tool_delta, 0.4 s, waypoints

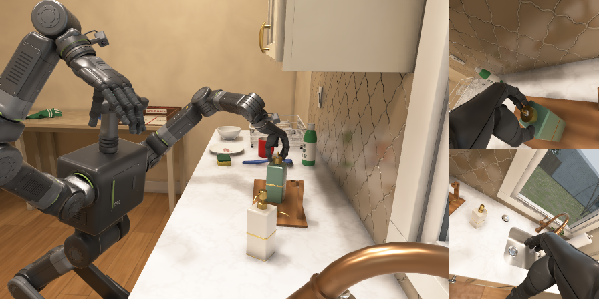R -222 147 665, 0 100 0, 94 0 -35, 96, tips 15 -12 123, 21 106 124, 4 106 125, -13 107 122, -28 104 102. L 188 370 1132, 3 100 2, -83 4 -55, 39, tips 15 -20 124, 23 -74 125, 6 -74 125, -10 -41 62, -22 -40 56. Base. Camera 546, 0 29 96, 100 0 0

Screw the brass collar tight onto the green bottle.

R498501500 L502501500500498435487t500495501i500508500m500508501r500500504l500501504 B500500500
